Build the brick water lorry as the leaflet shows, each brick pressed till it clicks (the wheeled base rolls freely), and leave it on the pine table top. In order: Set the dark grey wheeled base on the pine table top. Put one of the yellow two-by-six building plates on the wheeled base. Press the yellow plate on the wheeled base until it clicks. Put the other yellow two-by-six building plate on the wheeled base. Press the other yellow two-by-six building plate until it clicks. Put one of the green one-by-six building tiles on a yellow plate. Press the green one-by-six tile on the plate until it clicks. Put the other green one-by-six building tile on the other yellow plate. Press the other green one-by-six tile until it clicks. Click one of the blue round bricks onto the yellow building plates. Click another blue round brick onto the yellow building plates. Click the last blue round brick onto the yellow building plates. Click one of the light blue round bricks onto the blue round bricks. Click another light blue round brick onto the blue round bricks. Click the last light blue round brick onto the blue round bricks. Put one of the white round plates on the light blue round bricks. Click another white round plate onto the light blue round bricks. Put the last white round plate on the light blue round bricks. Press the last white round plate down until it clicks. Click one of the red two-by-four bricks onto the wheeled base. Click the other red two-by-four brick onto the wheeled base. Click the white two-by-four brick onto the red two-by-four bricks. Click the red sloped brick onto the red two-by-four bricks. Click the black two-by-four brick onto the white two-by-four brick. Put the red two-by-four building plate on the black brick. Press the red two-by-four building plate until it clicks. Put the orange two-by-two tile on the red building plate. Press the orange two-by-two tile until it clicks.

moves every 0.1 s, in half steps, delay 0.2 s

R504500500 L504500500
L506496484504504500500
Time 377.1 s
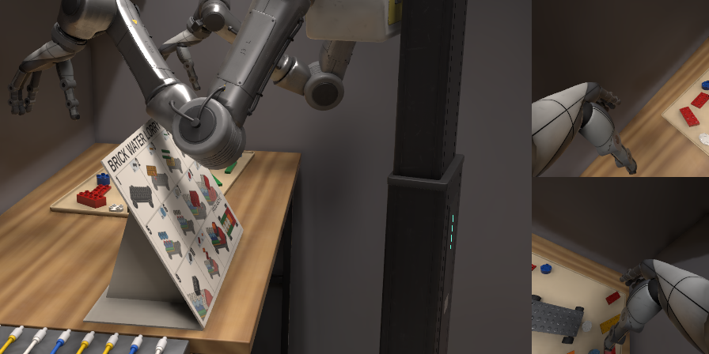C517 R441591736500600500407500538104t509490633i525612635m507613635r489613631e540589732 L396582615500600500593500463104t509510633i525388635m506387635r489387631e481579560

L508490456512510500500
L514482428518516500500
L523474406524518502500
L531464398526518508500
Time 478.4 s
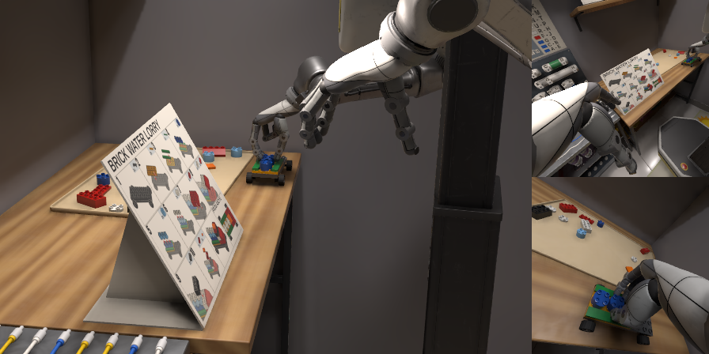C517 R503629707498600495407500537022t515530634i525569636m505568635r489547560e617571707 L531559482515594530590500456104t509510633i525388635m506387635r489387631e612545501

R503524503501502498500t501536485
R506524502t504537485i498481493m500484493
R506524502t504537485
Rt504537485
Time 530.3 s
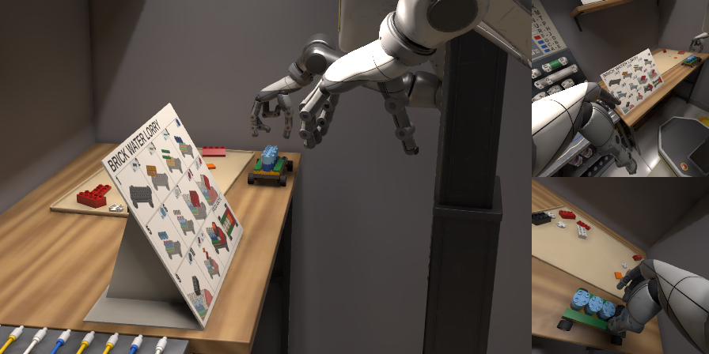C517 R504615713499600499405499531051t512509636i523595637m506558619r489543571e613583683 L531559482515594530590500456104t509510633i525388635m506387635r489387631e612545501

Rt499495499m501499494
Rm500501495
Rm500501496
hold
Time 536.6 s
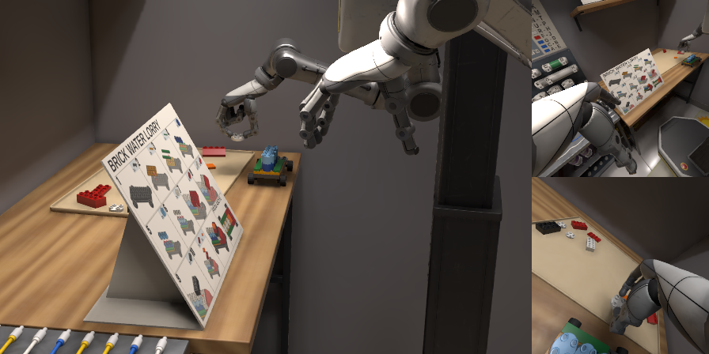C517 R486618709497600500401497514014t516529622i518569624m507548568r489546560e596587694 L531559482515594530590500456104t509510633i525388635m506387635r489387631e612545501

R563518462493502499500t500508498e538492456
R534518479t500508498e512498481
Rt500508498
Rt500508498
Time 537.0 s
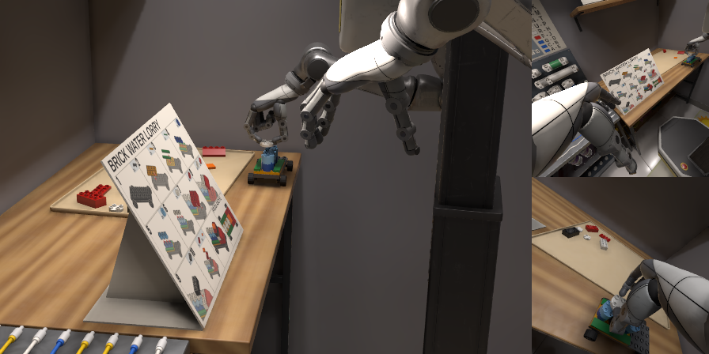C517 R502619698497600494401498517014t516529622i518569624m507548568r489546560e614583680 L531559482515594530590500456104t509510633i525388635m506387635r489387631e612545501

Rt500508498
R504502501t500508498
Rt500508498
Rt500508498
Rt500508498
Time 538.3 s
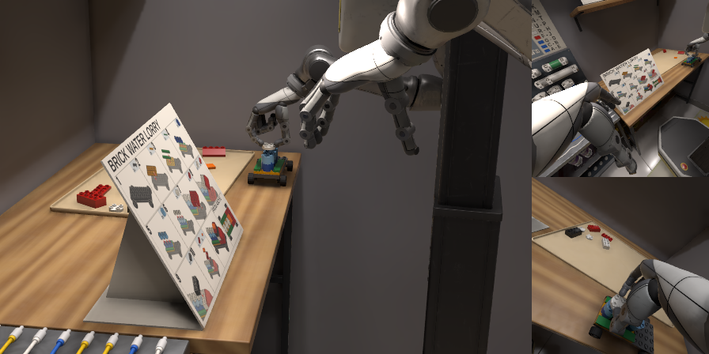C517 R502620697497600491401499517014t516529622i518569624m507548568r489546560e615583680 L531559482515594530590500456104t509510633i525388635m506387635r489387631e612545501

R503508503497500500500t499508498
R503508500t499508498
Rt499508498
Rt499508498
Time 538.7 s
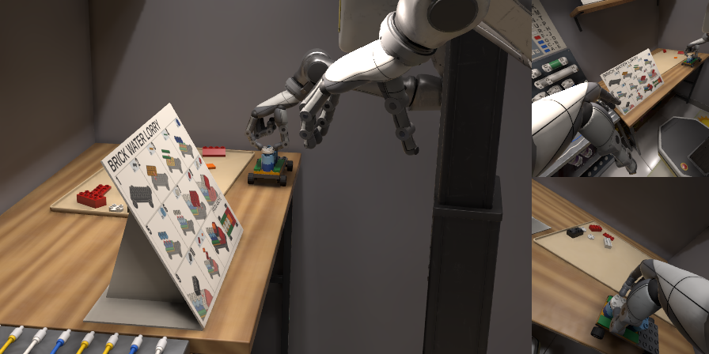C517 R502622697498599488401500516014t516529622i518569624m507548568r489546560e615583682 L531559482515594530590500456104t509510633i525388635m506387635r489387631e612545501

Rt499508498
Rt499508498
Rt499508498
R503502503t499508498
R503504503t499508497
R503506503t499508497
R503508503t499508497
R502508501t499508498
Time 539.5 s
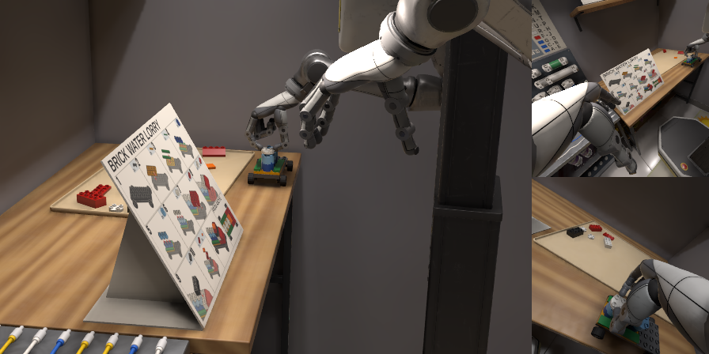C517 R502623697498599488401500516013t516529623i518569624m507548568r489546560e615583682 L531559482515594530590500456104t509510633i525388635m506387635r489387631e612545501

Rt499508498
Rt499509498
R507506501t499509498
Rt499509498
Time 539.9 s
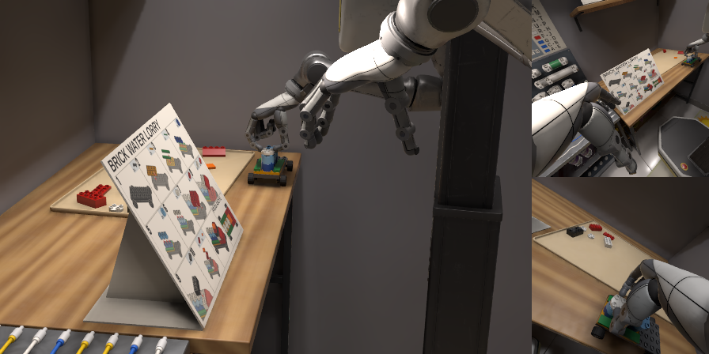C517 R502623697498599488401500516014t516529622i518568623m507548568r489546560e615583681 L531559482515594530590500456104t509510633i525388635m506387635r489387631e612545501

R504506501t499508498
R502504501t499508498i502491497
Rt499508498
Rt499508498
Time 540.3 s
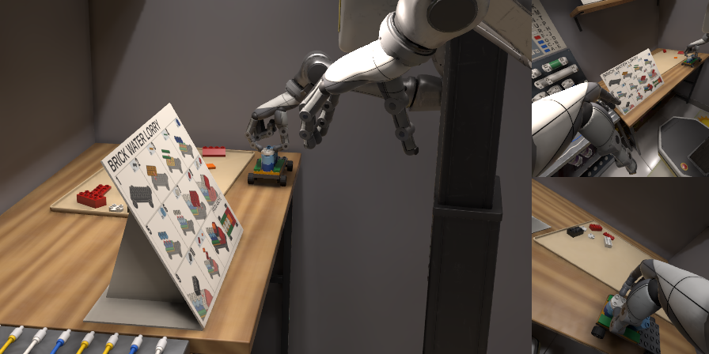C517 R502623697498599488401500516013t516529622i518569623m507548568r489546560e615582681 L531559482515594530590500456104t509510633i525388635m506387635r489387631e612545501

Rt498508498
Rt499508498
Rt499508498
R503506503t499510497i501490496
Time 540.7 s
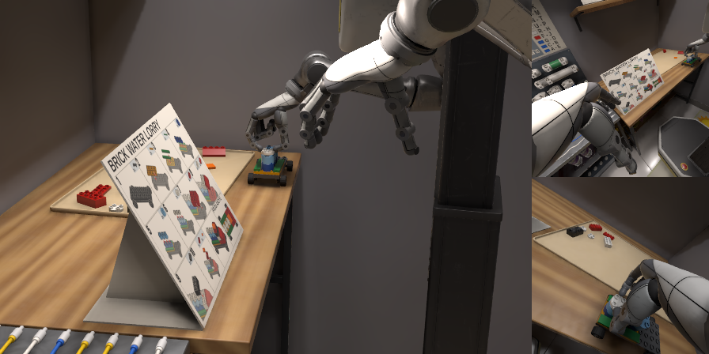C517 R502623697498599488401500516013t516529622i519569624m507548568r489546560e615583681 L531559482515594530590500456104t509510633i525388635m506387635r489387631e612545501

R503512503t499512496i502488495
R503518500t499512496
R503522500t499512496
R504524501t499512497
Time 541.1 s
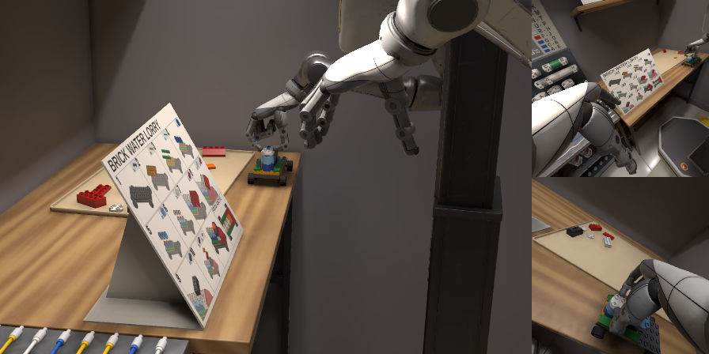C517 R502623698498599488401500516013t516529622i518569624m507548568r489546560e615583681 L531559482515594530590500456104t509510633i525388635m506387635r489387631e612545501

Rt499513497
R504522501t501513498i501489497
Rt500509499i500493498m500500501
Rt501506500i500496500m500500503r500499502
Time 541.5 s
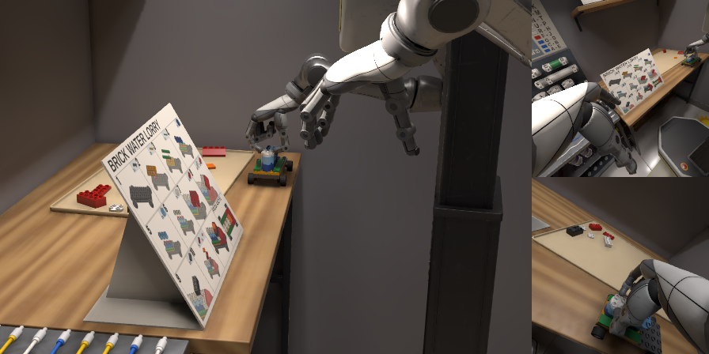C517 R501624697497599489401499516014t516528621i519568622m507548568r489546560e615583681 L531559482515594531590500456104t509510633i525388635m506387635r489387631e612545501

Rt500506500m500499503r500499503
R504516501t500503500i500498500m500500501r500500501
R506510502t500501500i500500501m500500498r500501498
R506504502t500499500i500501500
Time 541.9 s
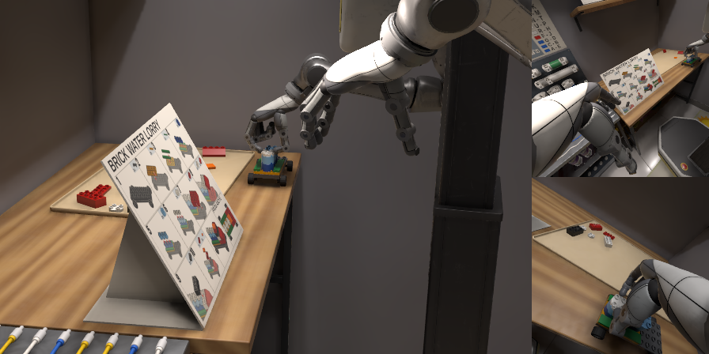C517 R501625698497599489401499516015t516527621i519568622m507548570r489546562e614583681 L531559482515594530590500456104t509510633i525388635m506387635r489387631e612545501

R506498500500500500500
Rt500498500i500502500
R503498500t500497500i500502500
Rt499494500i499507500m500500501r500499502
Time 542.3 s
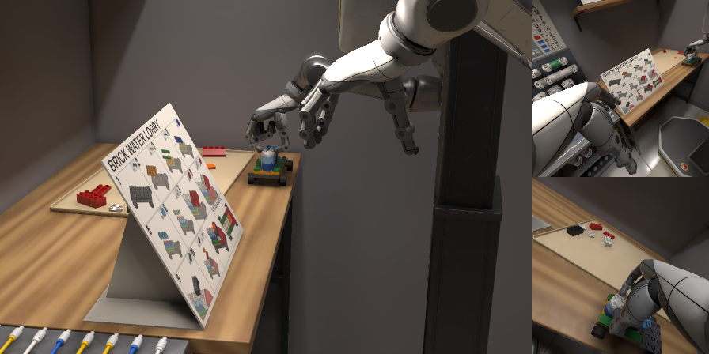C517 R502624698498599488401500516016t516527621i519569622m507548568r489547560e615583681 L531559482515594530590500456104t509510633i525388635m506387635r489387631e612545501

Rt499496501i498508501m500499506r500498505
Rr500497507
R503496503i499504501m500500507r500498507
R503482503t499496501i499506501m500500506r500499506
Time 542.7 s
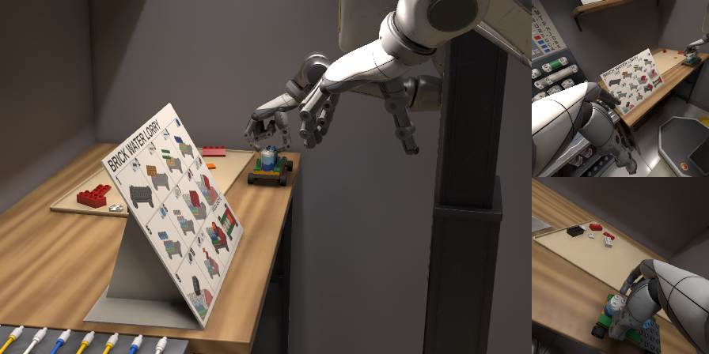C517 R502624697498599489401500516023t515522621i518575622m507548570r489545562e615583681 L531559482515594530590500456104t509510633i525388635m506387635r489387631e612545501

R491472495502496501500t499495502i499507502m500500505
R466472481504486501500t499496502
R440480466506474502500m500500502r500500501
R413490453507464504500
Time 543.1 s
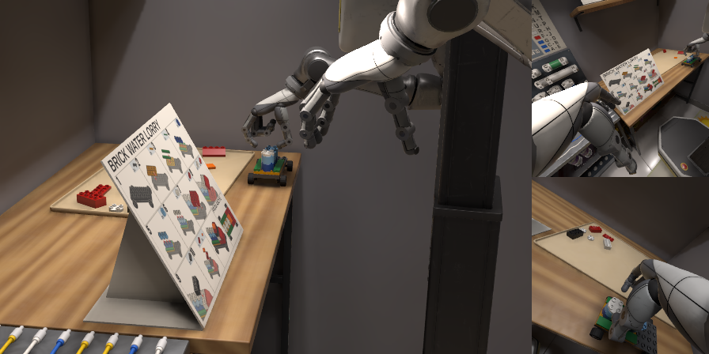C517 R501620697497599489401499515030t514519623i516582624m507547578r489543570e614583683 L531559482515594530590500456104t509510633i525388635m506387635r489387631e612545501

R402502445507458504500
R400514444509456502500e370522545
R400522444509456505500
R400524441509454505500
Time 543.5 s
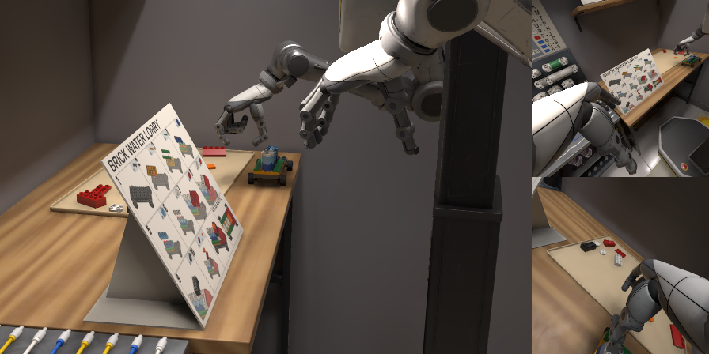C517 R483617688498600494401497490033t514517624i516585625m507547580r489543571e597587693 L531559482515594530590500456104t509510633i525388635m506387635r489387631e612545501

R401526443509454505500
R402528445508456507500
R402528445508456507500
R400526444509456505500
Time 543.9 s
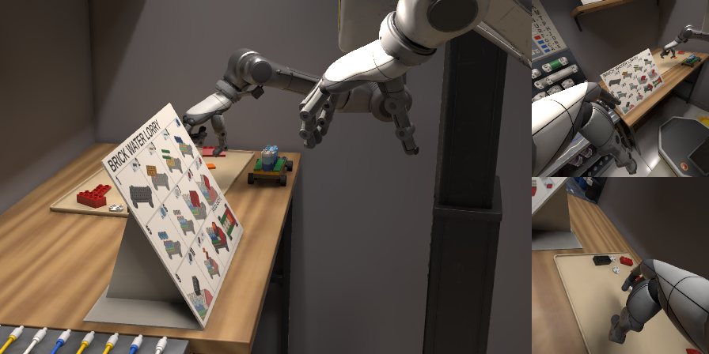C517 R461622675497600501410497458033t514517624i516585625m507547580r489543571e572588700 L531559482515594530590500456104t509510633i525388635m506387635r489387631e612545501

R403526444509458505500e361476495
R407526448508458507500e367470484
R424526457506464505500
R450530472502478504500
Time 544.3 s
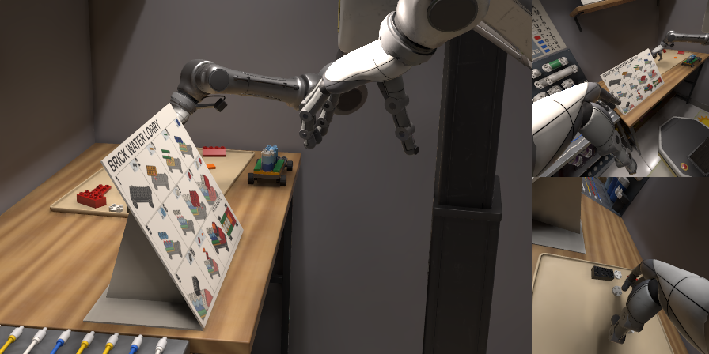C517 R439628664493600507428499431033t514517624i516585625m507547580r489543571e545585702 L531559482515594530590500456104t509510633i525388635m506387635r489387631e612545501

R476528485500490503500
R494516495500496503500
hold
hold
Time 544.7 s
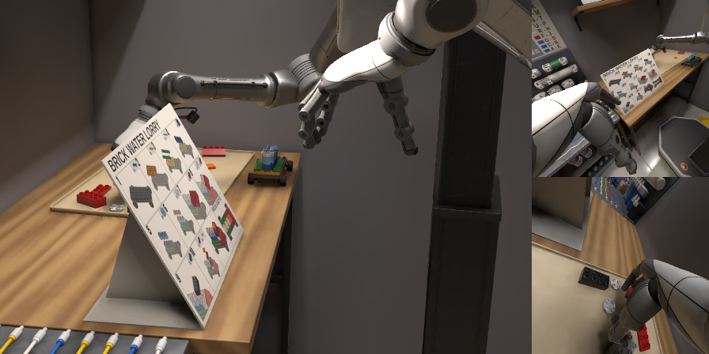C517 R427634657489599508442501419033t514517624i516585625m507547580r489543571e530581700 L531559482515594530590500456104t509510633i525388635m506387635r489387631e612545501

hold
hold
hold
R503500500
hold
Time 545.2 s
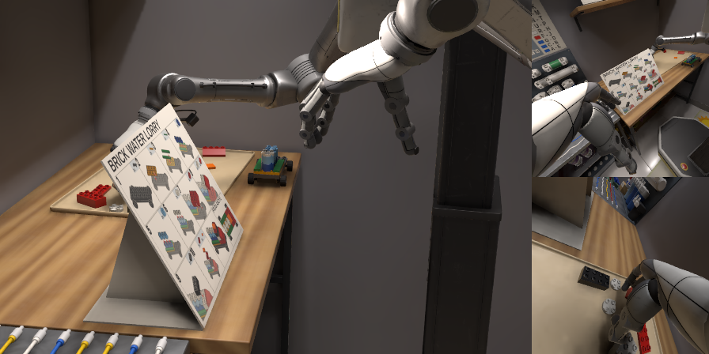C517 R426634656488599508442500418033t514517624i516585625m507547580r489543571e530581699 L531559482515594530590500456104t509510633i525388635m506387635r489387631e612545501

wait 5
R504516501t501504498i501496498
R506534502500498500500t501505498i501495498
R506538502i501495499
R503534503i500495500
R503524503t500501500i500495500
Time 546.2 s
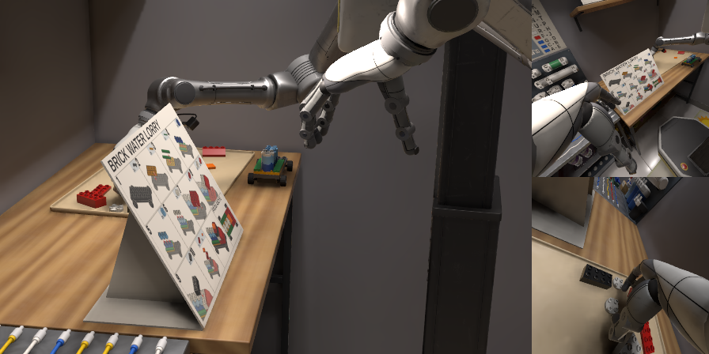C517 R427638657489599508443500418028t515520623i517582623m507547580r489543571e530581699 L531559482515594530590500456104t509510633i525388635m506387635r489387631e612545501

R504512501t500501500i500495500
R504506501t500502500i500495500
Rt501504500i501495500
Rt501504500i501495500
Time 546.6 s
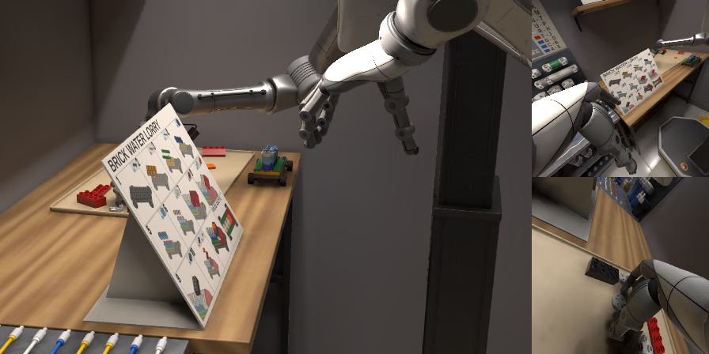C517 R427643657489599508443500418023t515522622i517576623m507547580r489543571e530581697 L531559482515594530590500456104t509510633i525388635m506387635r489387631e612545501

Rt501505500i501495500
Rt501505500i500496500
Rt500501500i499500500
Rt500503499i500498499m500500499r500500499
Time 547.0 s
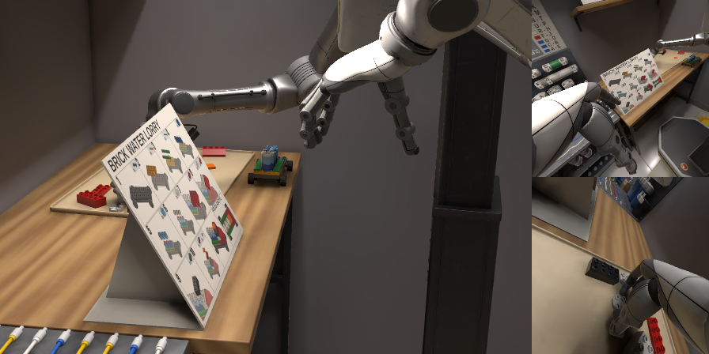C517 R427643657488599508443500418016t516527622i518570623m507547580r489543571e530581697 L531559482515594530590500456104t509510633i525388635m506387635r489387631e612545501

Rt500504499i501496499m500500497r500500497
Rt500504499m500500496
Rt500504499i501495499r500500497
Rt500504499m500500497r500500497
Rt500505499m500500497r500501497
R504496501t500504500m500500497
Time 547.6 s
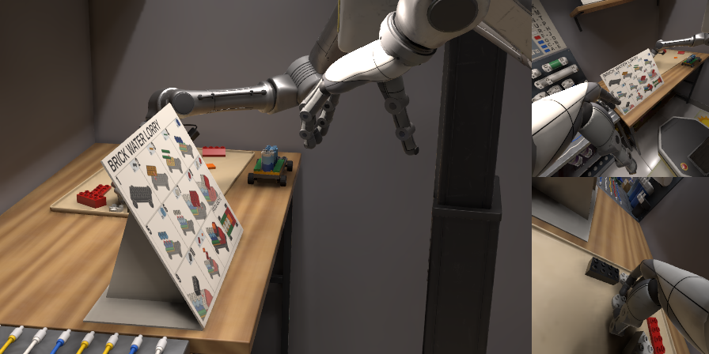C517 R427643657488599508443500418015t516528622i518570623m507547577r489543568e530581697 L531559482515594530590500456104t509510633i525388635m506387635r489387631e612545501

R504488501
R503474503500504500500t500504499i500496499r500501499
R503458503497510500500t500505499i500495499m500500499
R523448513496522499500t500506498i501494498m500501498r500501498
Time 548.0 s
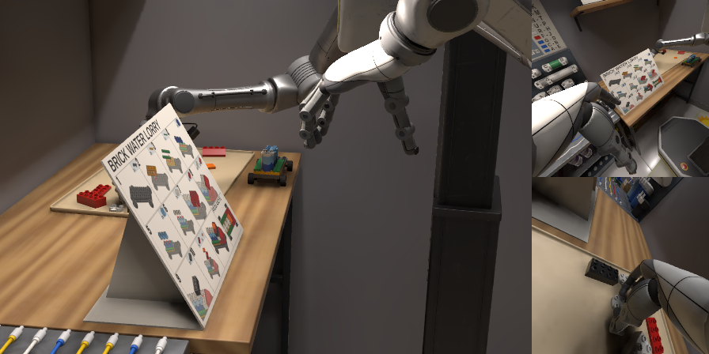C517 R427642657488599508443500418013t516528622i518569623m507547573r489544565e531581698 L531559482515594530590500456104t509510633i525388635m506387635r489387631e612545501

R552444532494538500500t500507498i501493497m500501497r500501498
R580452549493550499500t500508498i501492497r500501497
R596466560491554498500t500508498m500500497e602534478
R602478566493556499500t500508498
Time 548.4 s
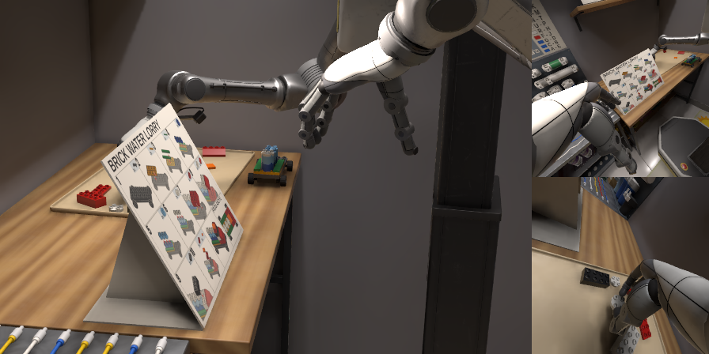C517 R432631660490599507430498428013t516529622i518569623m507548571r489546563e539584699 L531559482515594530590500456104t509510633i525388635m506387635r489387631e612545501

R603480567493558499500t500508498r500500499
R603480567493556499500t500508498m500501499
R603480567491556498500t500508498
R603480567491556498500t500508498
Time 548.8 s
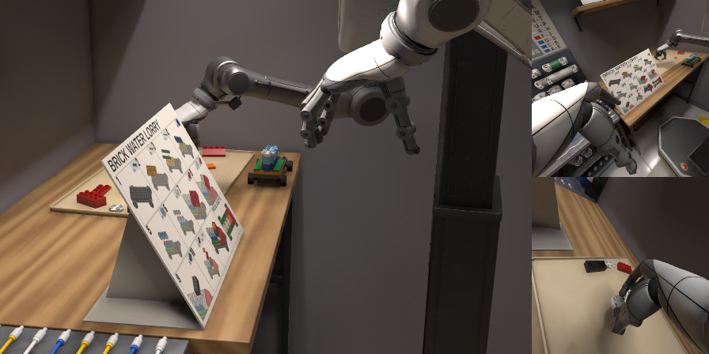C517 R452624673493600504407495463013t516529622i518569624m507548568r489546561e566591694 L531559482515594530590500456104t509510633i525388635m506387635r489387631e612545501

R603480567494556498500t500508498
R606484567494556498500t500508498
R606490567494556498500t500508498
R603498567493556496500t500508498e558490458
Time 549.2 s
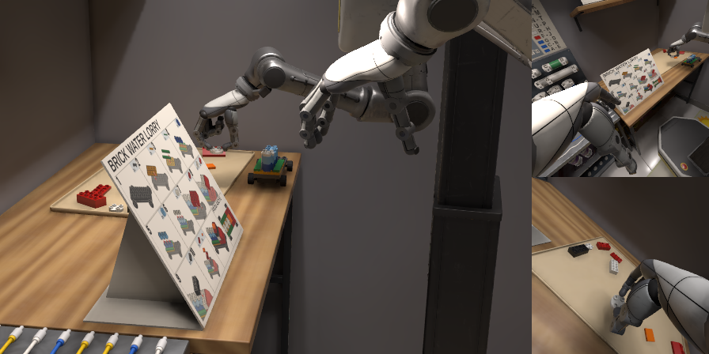C517 R474619687494600500400494504014t516529622i518569624m507549568r489546561e589591683 L531559482515594530590500456104t509510633i525388635m506387635r489387631e612545501

R600502564491554498500t500508498e553486470
R583510554496540499500t500508498e538488475
R558518537498524499500t500508498
R532516521498512499500t500508498
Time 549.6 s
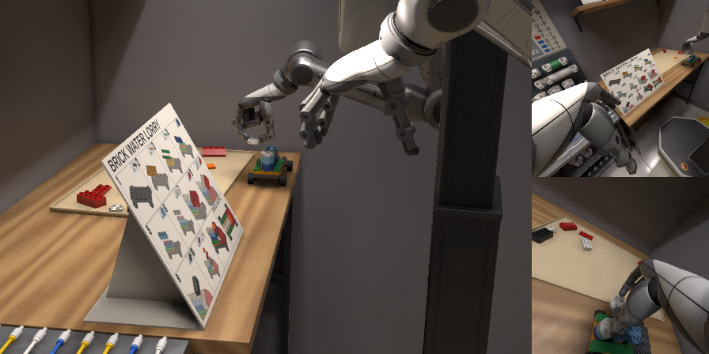C517 R496617701494600496410497543014t516529622i518569624m507549568r489546561e607588673 L531559482515594530590500456104t509510633i525388635m506387635r489387631e612545501

Rt500508498
Rt500508498
R503504503501500498500t500508498
R504502501t500508498
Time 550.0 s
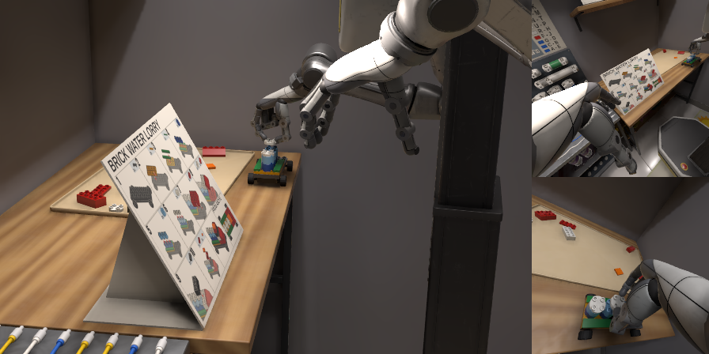C517 R504619706494600495416498553014t516529622i518569624m507549568r489546561e612586669 L531559482515594530590500456104t509510633i525388635m506387635r489387631e612545501

Rt500508498
Rt500508498
R502504501t500508498
Rt500508498
